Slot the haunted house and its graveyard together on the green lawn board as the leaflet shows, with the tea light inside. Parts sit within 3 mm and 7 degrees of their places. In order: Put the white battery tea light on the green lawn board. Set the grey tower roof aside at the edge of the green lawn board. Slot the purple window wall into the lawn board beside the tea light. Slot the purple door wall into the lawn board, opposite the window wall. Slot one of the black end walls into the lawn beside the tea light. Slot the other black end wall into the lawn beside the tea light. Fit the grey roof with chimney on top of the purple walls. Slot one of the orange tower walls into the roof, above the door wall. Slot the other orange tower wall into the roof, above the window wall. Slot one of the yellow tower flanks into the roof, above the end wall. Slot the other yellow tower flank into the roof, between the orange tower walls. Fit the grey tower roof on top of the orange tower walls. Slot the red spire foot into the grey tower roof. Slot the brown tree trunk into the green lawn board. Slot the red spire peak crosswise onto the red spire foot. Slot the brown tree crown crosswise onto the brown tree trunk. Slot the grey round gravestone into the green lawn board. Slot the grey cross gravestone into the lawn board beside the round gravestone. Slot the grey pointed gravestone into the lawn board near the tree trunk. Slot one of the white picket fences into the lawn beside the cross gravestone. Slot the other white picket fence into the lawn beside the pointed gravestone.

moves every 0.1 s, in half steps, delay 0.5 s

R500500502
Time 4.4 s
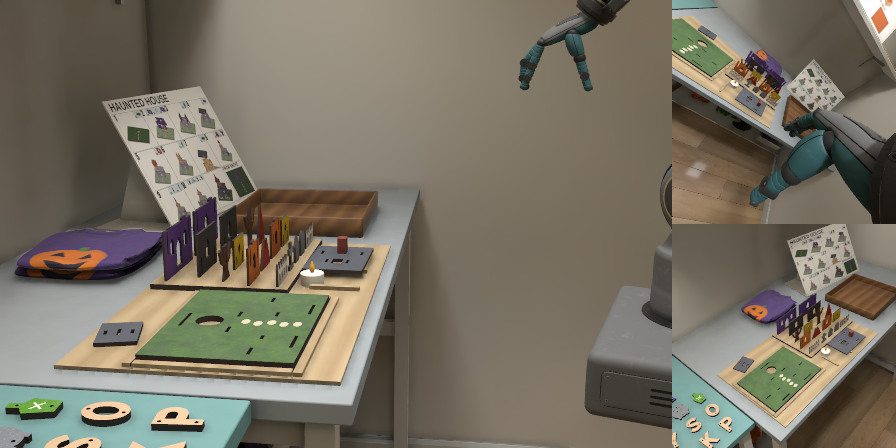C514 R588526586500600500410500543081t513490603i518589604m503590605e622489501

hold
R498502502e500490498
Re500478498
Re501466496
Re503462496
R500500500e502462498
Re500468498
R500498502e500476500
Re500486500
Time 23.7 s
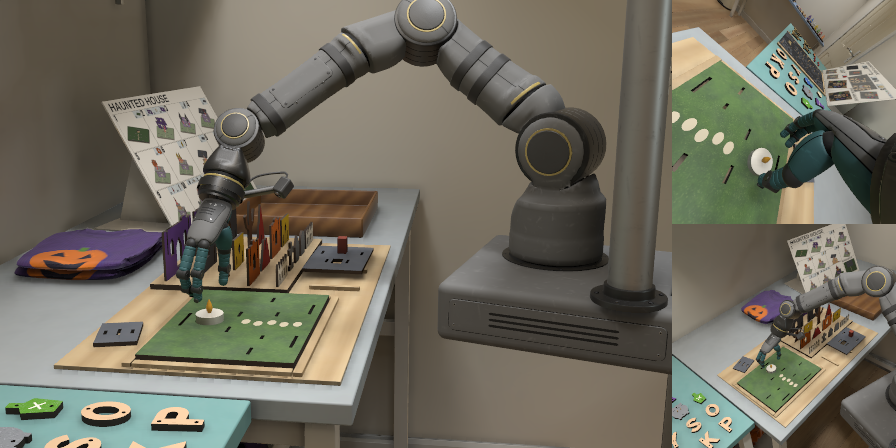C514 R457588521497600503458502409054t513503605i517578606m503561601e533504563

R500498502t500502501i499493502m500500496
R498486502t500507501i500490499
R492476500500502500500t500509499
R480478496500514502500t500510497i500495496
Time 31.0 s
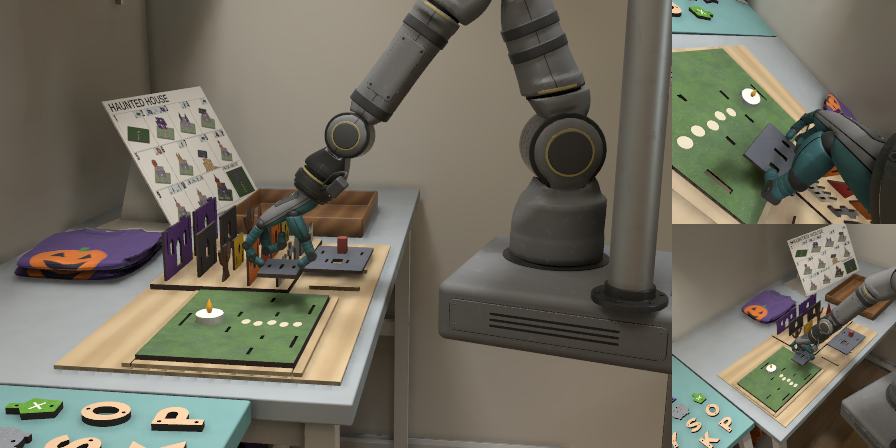C514 R481589541502600493401503515032t513508594i514569593m505538554e558483541

R500516502
hold
Rt501513498i501488497
R500498502t500505499i500496499
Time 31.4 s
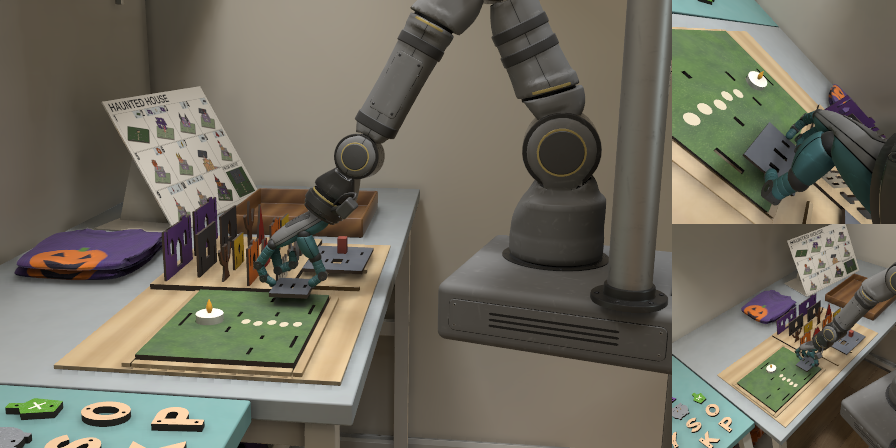C514 R484596543503600492401504516032t513508594i514569593m505538553e554484545

R500494502t500499501i500500501
R500492502t500499502i500501502
R500488502t499498503i500502503
R500482500t500496505i500506507m500500502
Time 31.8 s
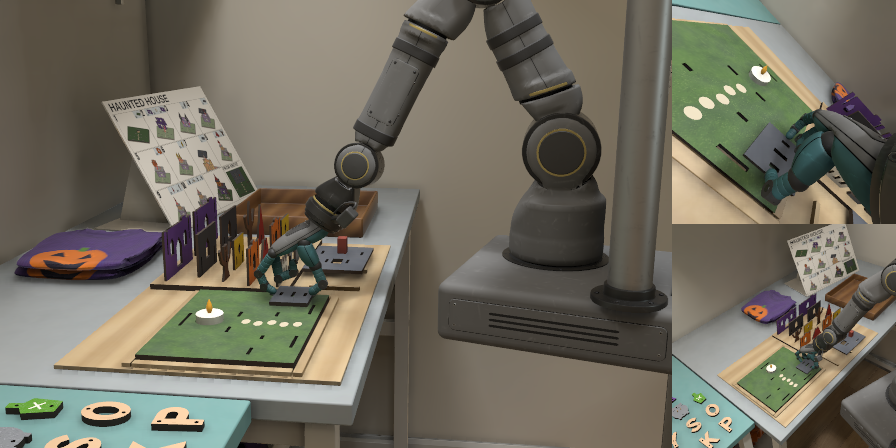C514 R484599543503600492401505515032t513508594i514569593m505538553e551486546

R500476500t500496503i500506505m500499505
R500474500t500496502i499505504m500500505
R500476502m500500505
R500484502t500498500i499501500m500500505
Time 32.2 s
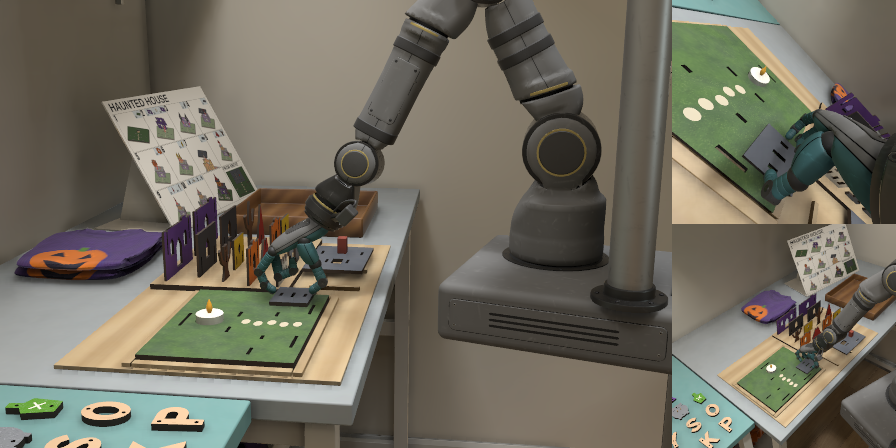C514 R483598543503600492401504516033t513508595i514569594m505538553e551485546

hold
hold
Ri500501500
hold
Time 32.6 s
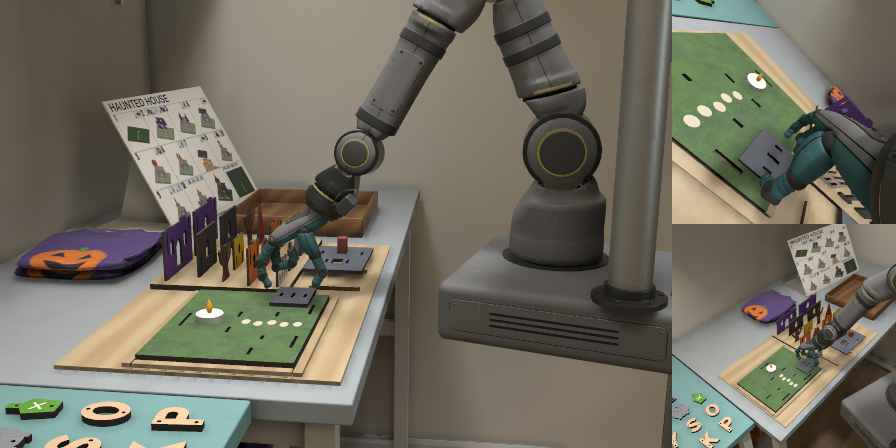C514 R483594543503600492401504516041t513503599i513576600m505537558e555484544

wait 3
R500500502
hold
hold
Rm500500501
Rt500497502i501504502m500500510
Rt501493504i503505504m499508527
Rt501491504i505508504m498531540
Rt501491502i504506503m499551533
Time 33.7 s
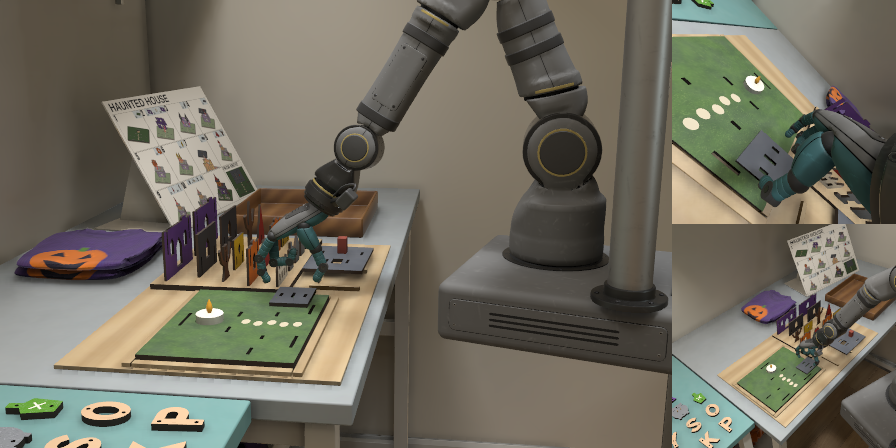C514 R483593543503600492401504516042t513502599i512577600m505537562e556483544

Rt500495501m499546517
Ri501503500m500525503
Rt499499500m500511499
hold
Rm500503500
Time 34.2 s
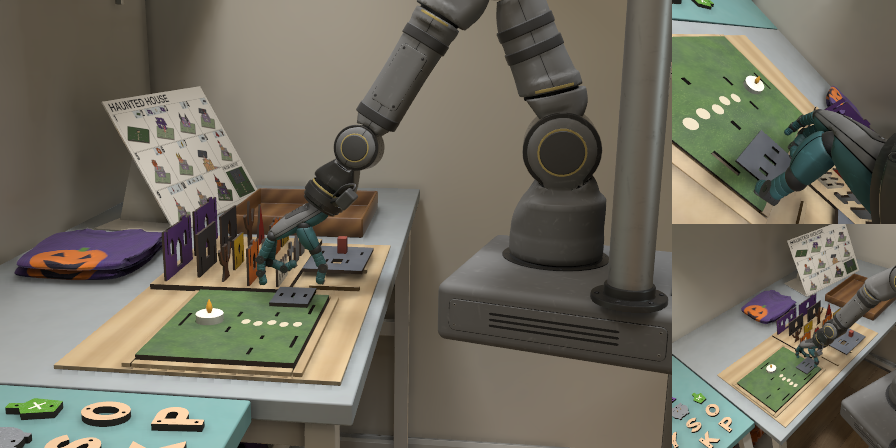C514 R483593543503600492401504516055t513496603i515583604m504543588e556483544

Rt500499500
R500492502t500509501i500494501m500494500
R500478502t500515501i500489501m500488500
R497456507t500513501i500489500m500488500
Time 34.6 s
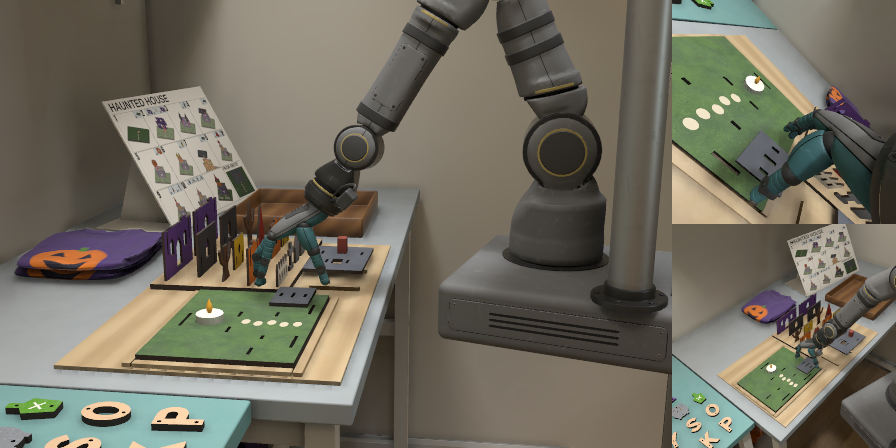C514 R483593543503600492401504516081t513490604i517588605m503587605e556483544

R490436518m500488500
R477434542502500500500t500504499i500493499m500488500
R460450572t500502498i500489500m500488500
R447470596502500500500t500507499i500487500m500488500
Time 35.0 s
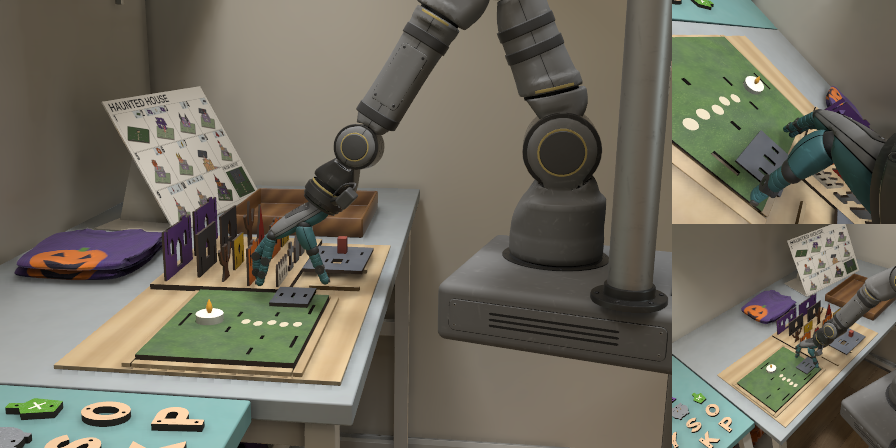C514 R483592543503600492401505515081t513492604i517585606m503587605e557483544

R441480607502500500500t500511500i500488500m500488500e460516537
R442484609504500503500t500511500i500488500m500488500
R443486607t500511500i500495500m500495500
R442486609504500503500t500510500i500494500m500495500
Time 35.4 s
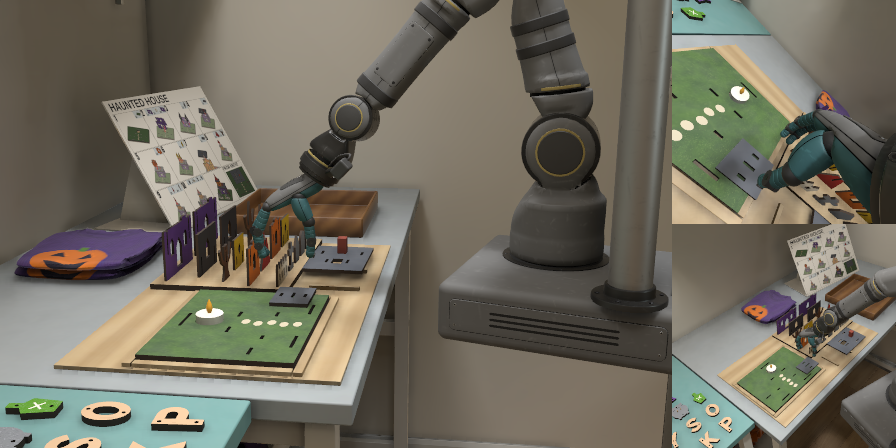C514 R481581547503600493401504515055t513505605i517573605m503571605e563481543

R440486609t500501500m500498500
R441486607504502503500t501509498i500491498m500494499
R443486607506502503500t500503500i500498500m500499500
R443486607t500507499i500496499m500498499
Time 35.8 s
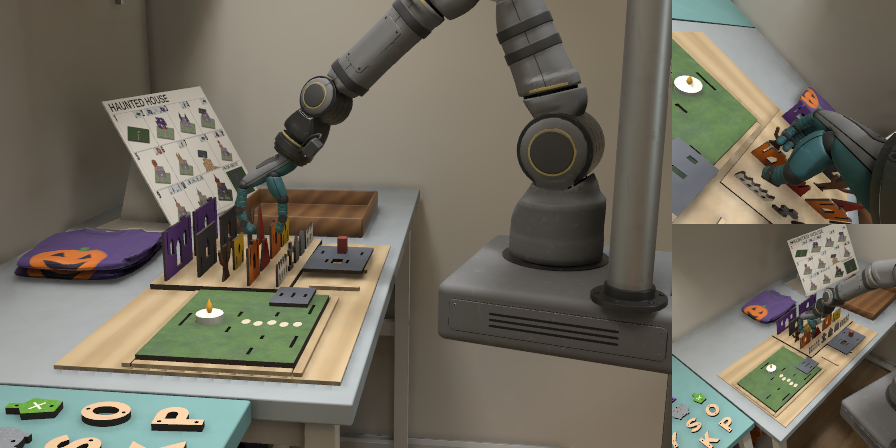C514 R470578567503600494401504515030t513515605i517558606m503557605e557483550

R443486607t501513497i500493498m500496499
R441486607504500503500t499500500i500501500m500501500
R440486609506500503500i500504501
R444490601t499494502
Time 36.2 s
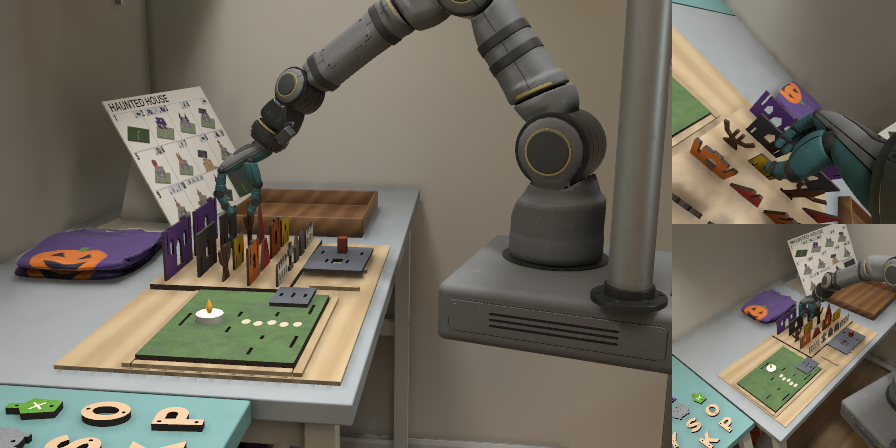C514 R459575587502600496401503516017t513523604i517552605m504553605e549489559

R452498589
R465510563
R481522533
R494522511
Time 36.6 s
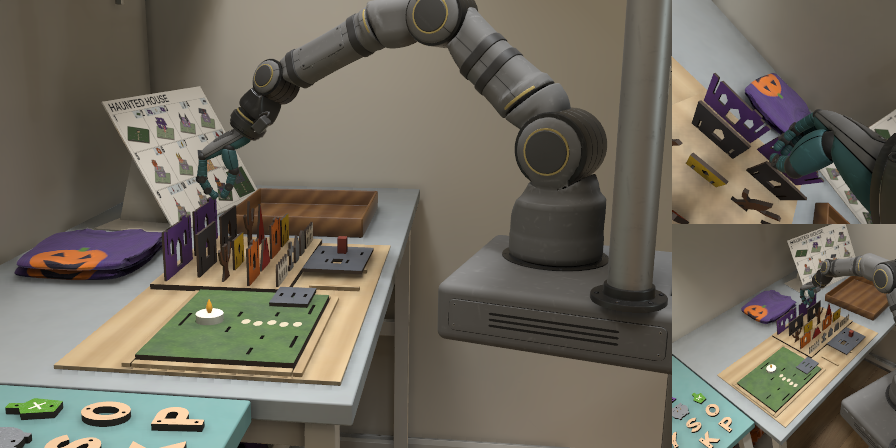C514 R448573606501600498401502516008t513530603i517549604m503551605e540500568

R500514502
hold
R500500502502500500500
hold
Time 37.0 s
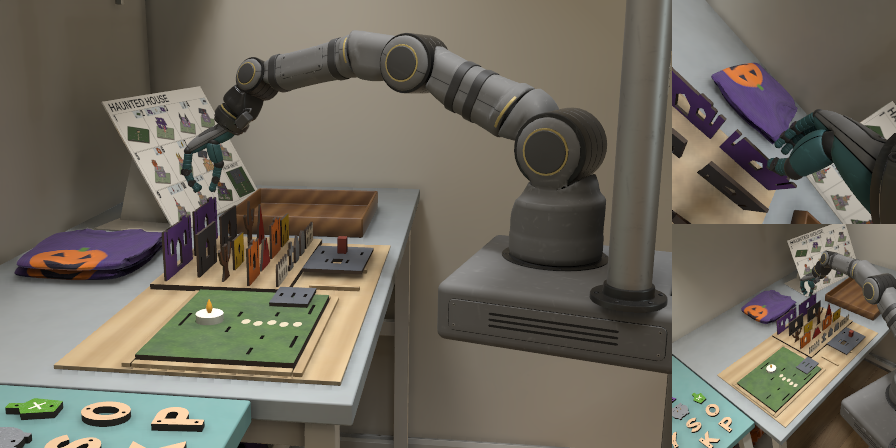C514 R440573621501600499401501516016t512525605i517553605m503554605e531517576

hold
R500508500
R500518500
R502528500
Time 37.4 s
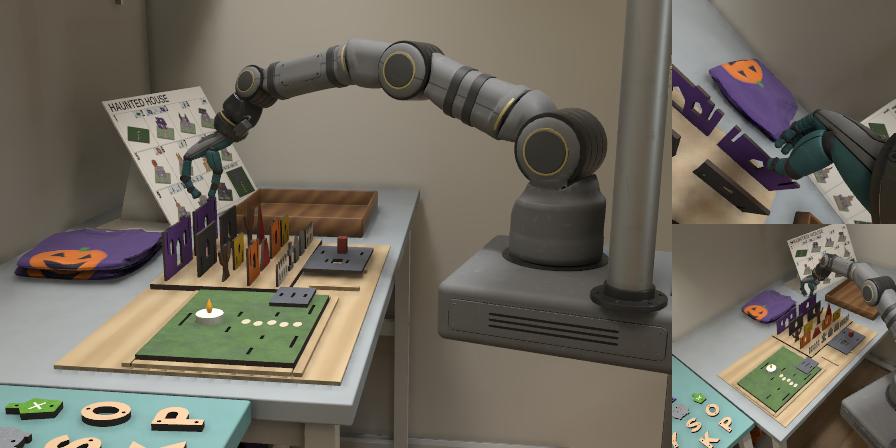C514 R440576622500600499401500516016t512525605i517553605m503554605e530520577

R502532500502500502500
R502530500
R500522500
R500512500
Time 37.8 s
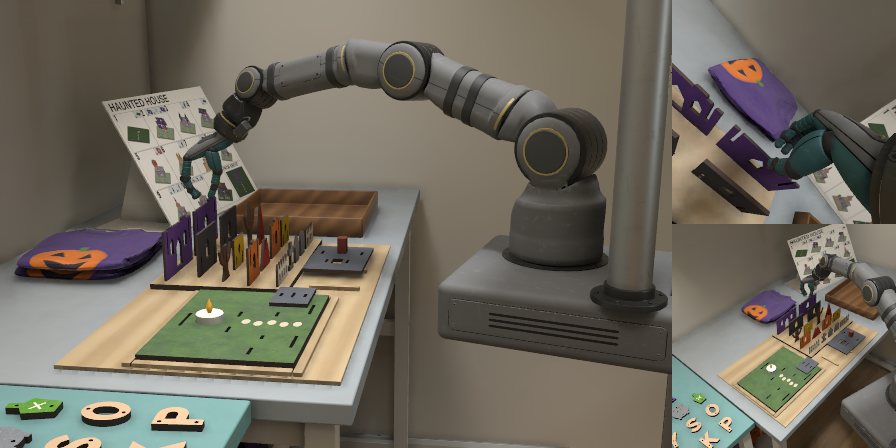C514 R440577622500600500401500516016t512525605i517553605m503554605e530520577

hold
hold
R500500500t500504500i500498500m500498500
Rt500506500i500495500m500495500
